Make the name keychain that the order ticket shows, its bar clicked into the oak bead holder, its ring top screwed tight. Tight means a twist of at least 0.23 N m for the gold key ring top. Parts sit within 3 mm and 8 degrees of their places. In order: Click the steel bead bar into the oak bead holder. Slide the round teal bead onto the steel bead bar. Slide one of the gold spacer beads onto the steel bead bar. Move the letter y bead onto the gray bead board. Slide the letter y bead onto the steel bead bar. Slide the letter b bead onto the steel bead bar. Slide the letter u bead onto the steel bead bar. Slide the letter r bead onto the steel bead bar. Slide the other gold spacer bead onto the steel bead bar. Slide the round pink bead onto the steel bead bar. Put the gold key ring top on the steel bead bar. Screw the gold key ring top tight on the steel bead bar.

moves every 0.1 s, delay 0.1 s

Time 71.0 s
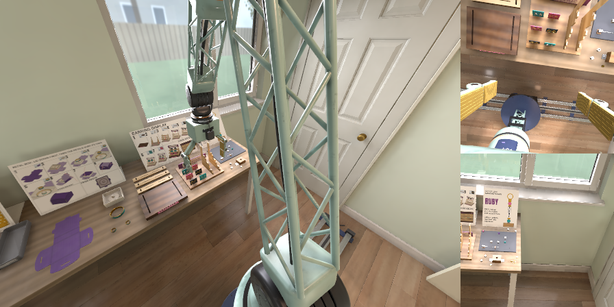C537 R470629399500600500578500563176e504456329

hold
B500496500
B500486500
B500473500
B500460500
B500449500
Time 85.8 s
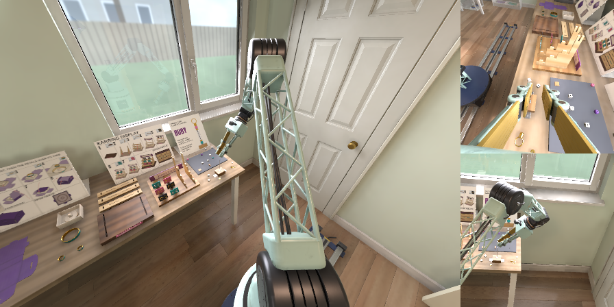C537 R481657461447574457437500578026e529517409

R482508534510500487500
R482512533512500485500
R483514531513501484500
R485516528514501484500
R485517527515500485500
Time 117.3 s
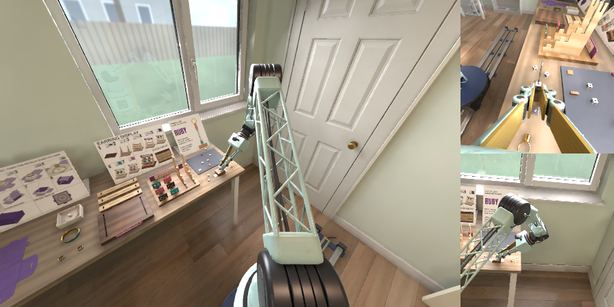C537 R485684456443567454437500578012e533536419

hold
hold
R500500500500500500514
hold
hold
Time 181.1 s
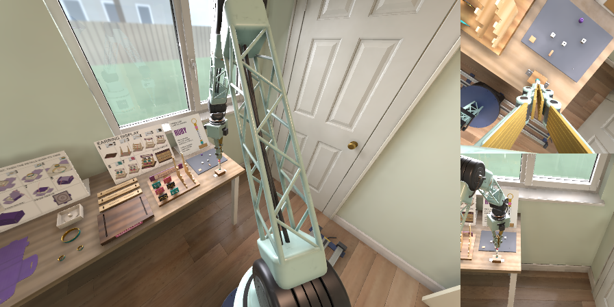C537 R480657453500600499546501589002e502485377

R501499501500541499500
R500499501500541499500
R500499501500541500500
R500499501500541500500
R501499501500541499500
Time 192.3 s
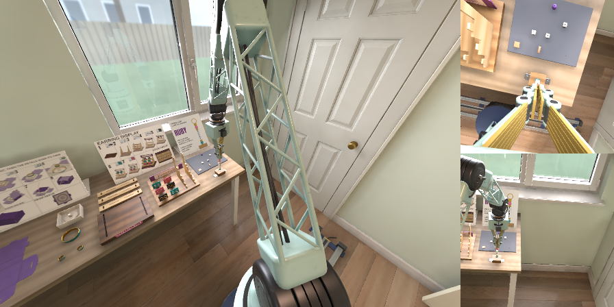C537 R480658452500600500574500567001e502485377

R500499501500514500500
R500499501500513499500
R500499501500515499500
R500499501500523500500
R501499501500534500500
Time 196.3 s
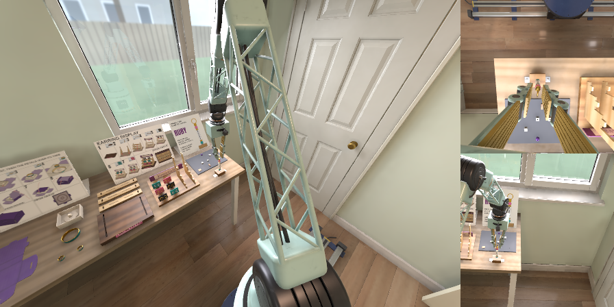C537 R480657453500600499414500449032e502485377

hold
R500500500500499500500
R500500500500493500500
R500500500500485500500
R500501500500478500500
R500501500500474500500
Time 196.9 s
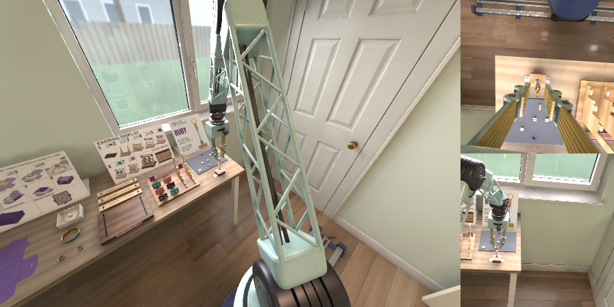C537 R480657453500600499420500440036e502485377

R500500500500468500500
R500499500500462500500
R500500500500458500500
R500500500500457500500
R500500500500457500500
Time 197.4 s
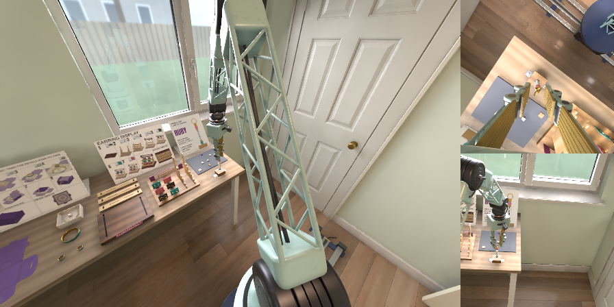C537 R480658453500600500469500405036e502485377

R500500500500458500500
R500500500500458500500
R500500500499458500500
R500500500499457500500
R500501500500457501500
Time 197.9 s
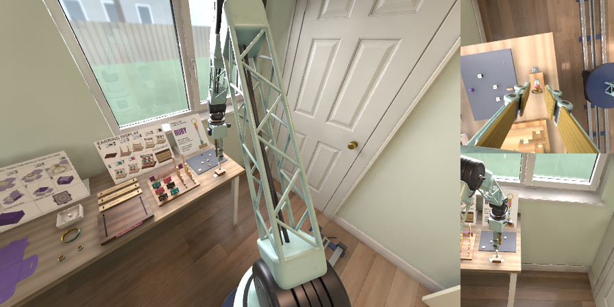C537 R480657453501600500545499411036e502485377

R501500499500457501500
R501499500500458500500
R500500501500458500500
R499500500500457500500
R500500500500458500500
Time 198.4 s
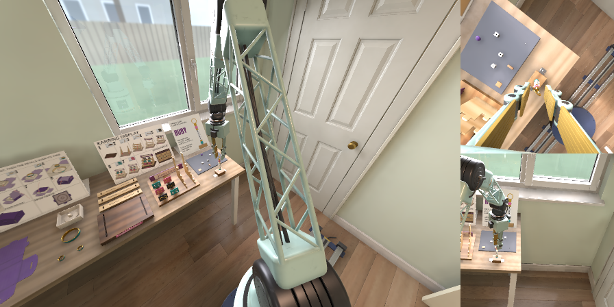C537 R480658453500600500595500468036e502485377

R500500500500458500500
R500500500500457500500
R500500500500457500500
R500500500500458500500
R500500500499458500500
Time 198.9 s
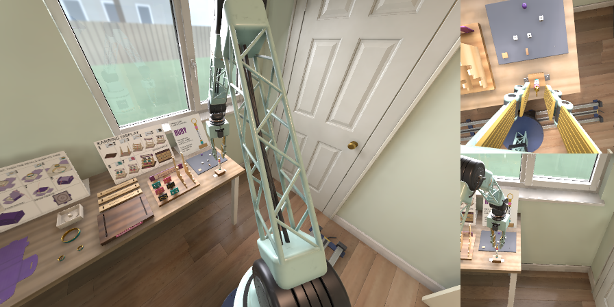C537 R480658453500600500590500544036e502485377

R500500500499457500500
R500500500500457500500
R500500500500458500500
R500500500500458500500
R500500500500457500500
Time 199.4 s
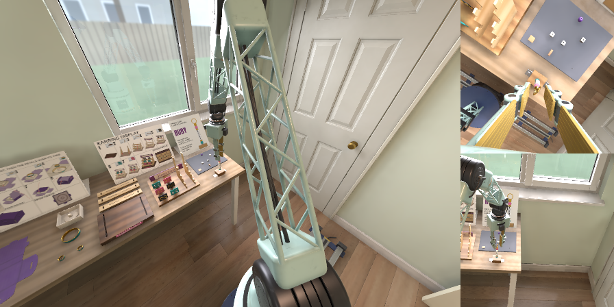C537 R480658453501600500533500594036e502485377

R500500500500457501500
R500500500500457501500
R500500500500458500500
R500500500500458500500
R500500500500458500500
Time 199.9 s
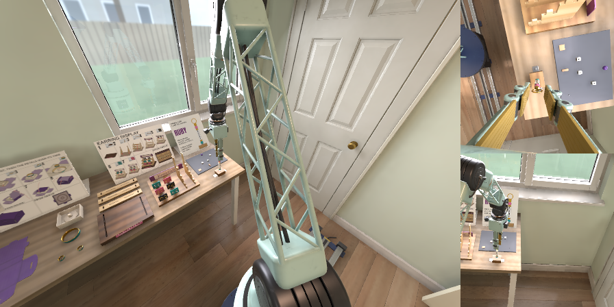C537 R480658453500600500457500590036e502485377

R501500500500457500500
R500500500500457500500
R500499500500457500500
R500501500499460500479
R500500500500466500500
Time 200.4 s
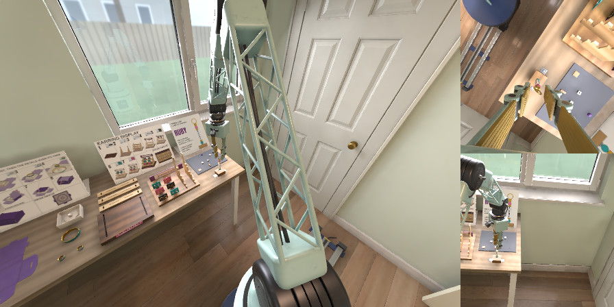C537 R480658453500600500406500534036e502485377

R500500500500475500500
R500500500500487500500
hold
hold
R500500500500501500485
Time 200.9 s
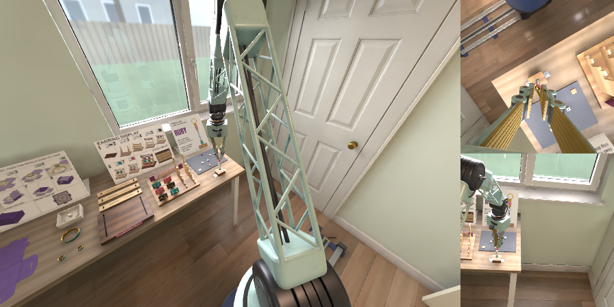C537 R480658453501600500400501497015e502485377

hold
hold
hold
hold
hold
R501499499500511500500
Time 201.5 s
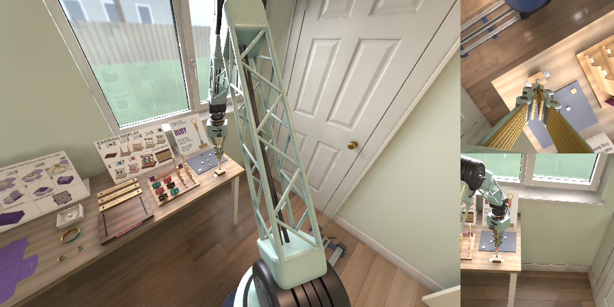C537 R480658453500600500400500498002e502485377

R501499499500522500500
R501499500500532500500
R501499500500538500500
R500499500500542499500
R500499500500542499500
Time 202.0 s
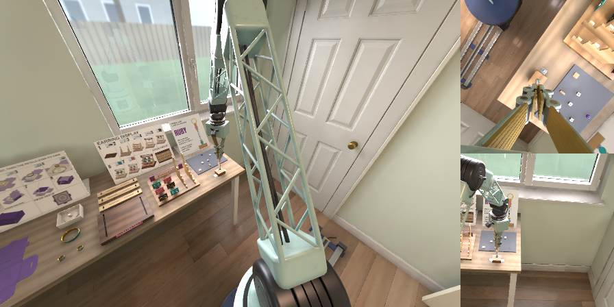C537 R480658453500600500411500545001e502485377

R500499500500542499500
R501499500500541500500
R500499500500541500500
R500499500500541499500
R500499500500541499500
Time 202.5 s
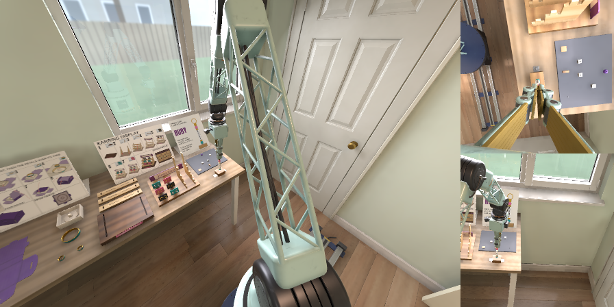C537 R480658453500600499467501594001e502485377

R500499500500541500500
R500499500501542500500
R500499501500541499500
R500499501500541499500
R500499501500541499500
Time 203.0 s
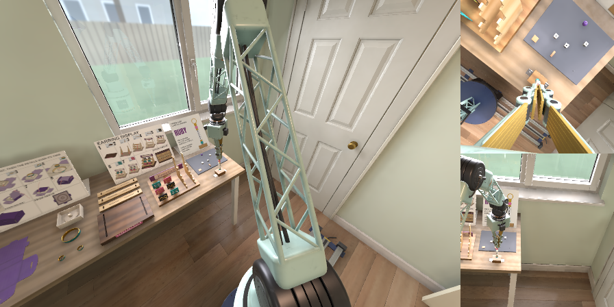C537 R480658453500600499540501592001e502485377

R500499501500541499500
R500499501500541499500
R500499501500541500500
R500499501500542500500
R500499502500542500500
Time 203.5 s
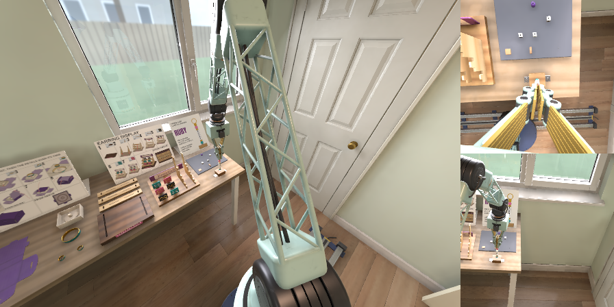C537 R480658452500600500592500540001e502485377

R500499502500542499500
R500499502500541499500
R501499501500541500500
R501499501500541500500
R501499502500541500500
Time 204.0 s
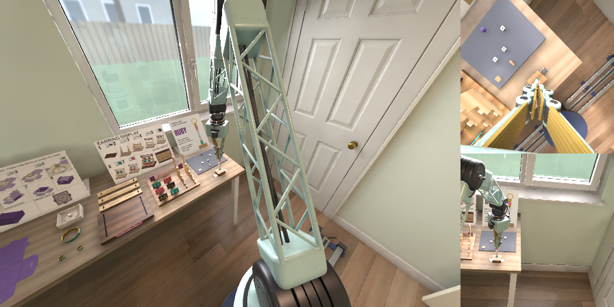C537 R480658452500600499594500466001e502485377

R501499502500541499500
R501499501500542499500
R501499501501542500500
R502499501501541500500
R502499501500541499500
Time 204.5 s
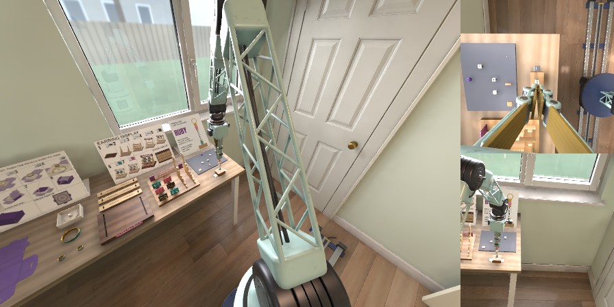C537 R480658452500600500545500411001e502485377

R502499501500541499500
R502499501500541499500
R502499501501542499500
R502499500500542499500
R502499500500541499500
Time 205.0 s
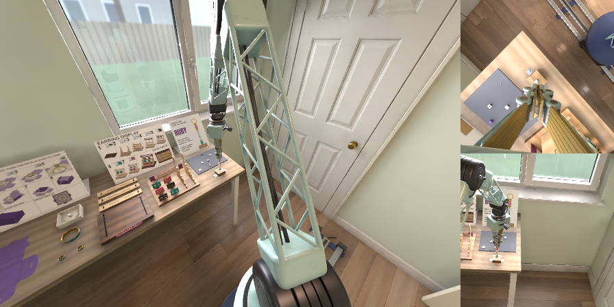C537 R480658453500600500472500404001e502485377

R502499500500541499500
R502499500500539499500
R502499500500533499500
R501499500499525499500
R501499500500513499500
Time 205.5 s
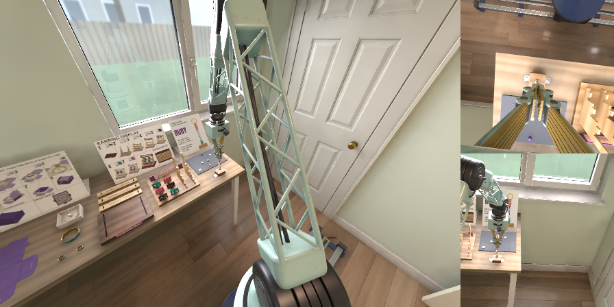C537 R480658453500600500418500442001e502485377

hold
hold
R502499500499500500530
hold
hold
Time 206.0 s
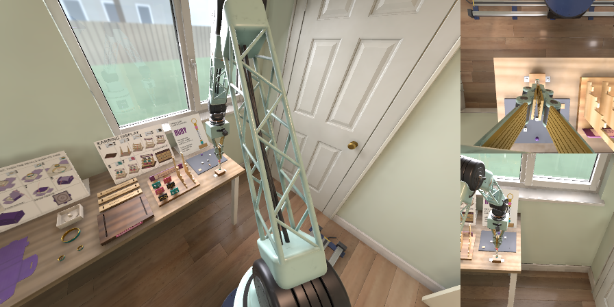C537 R480658453500600500414500448001e502485377

hold
hold
hold
R499500499500499500500
R499500500500493500500
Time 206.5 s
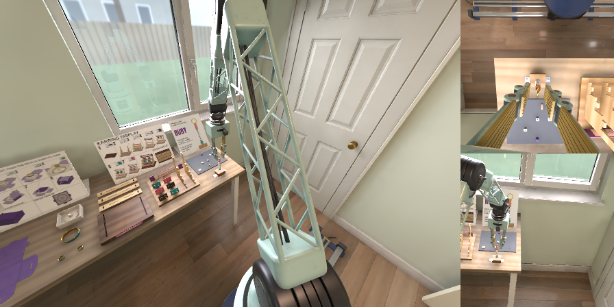C537 R480658453500600499414500448036e502485377

R500500500500486500500
R501500500500480500500
R500501500500475500500
R500500500500468500500
R500500500500462500500
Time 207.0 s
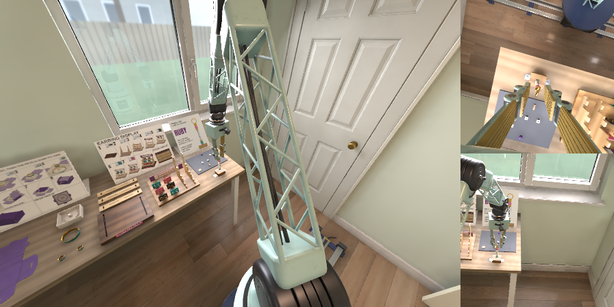C537 R480658453500600499436500423036e502485377

R500500500500458500500
R500500500500457500500
R500500500500458500500
R500500500500458500500
R500500500500458500500
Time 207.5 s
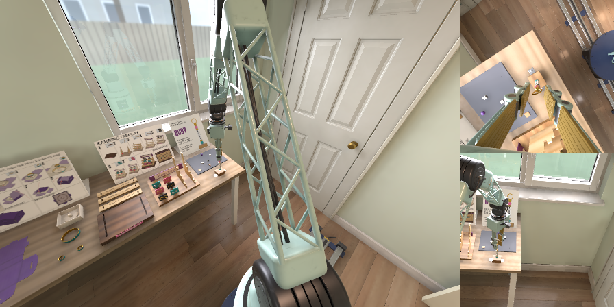C537 R480658453500600500506500400036e502485377

R500500500499457500500
R500499500499457500500
R500500500500458501500
R500501500500458501500
R501500500500457500500
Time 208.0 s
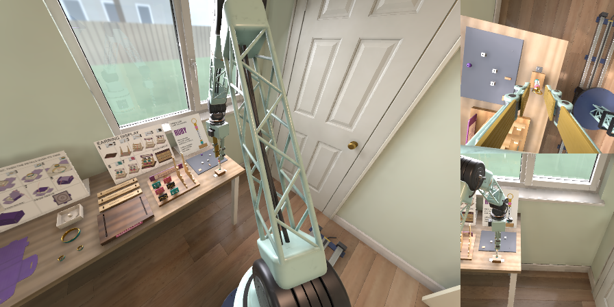C537 R480658453500600500575500433036e502485377

R500500500500457500500
R500500499500458500500
R500500500500458500500
R499500501500457500500
R500500500500457500500
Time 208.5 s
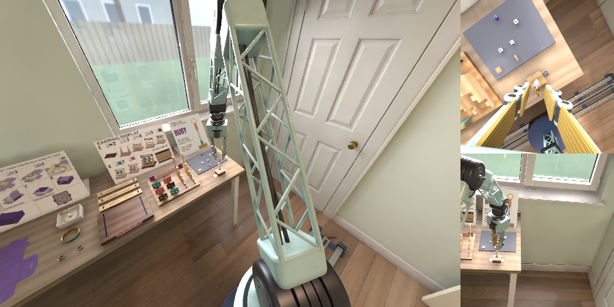C537 R480658453500600500600500505036e502485377

R500500500500458500500
R500500500500458500500
R500500500499457500500
R500500500499457500500
R500501500500458500500
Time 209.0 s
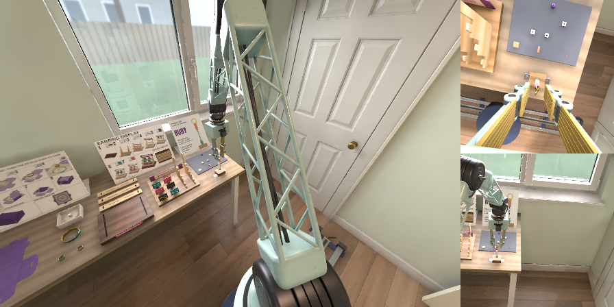C537 R480658453500600499567500574036e502485377

R500500500500458500500
R500499500500457500500
R500500501500457500500
R500500499500458501500
R500500500500458501500
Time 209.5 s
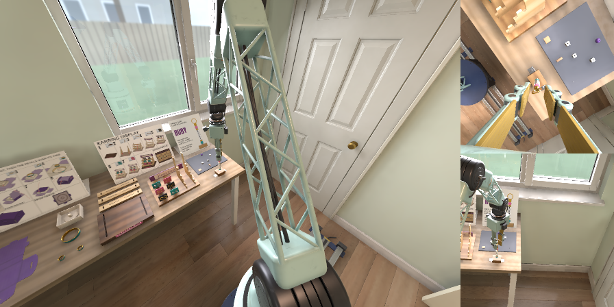C537 R480658453501600500496500600036e502485377

R500500500500458500500
R500500500500458500500
R500500500500457500500
R501500500500457500500
R500500500500457500500
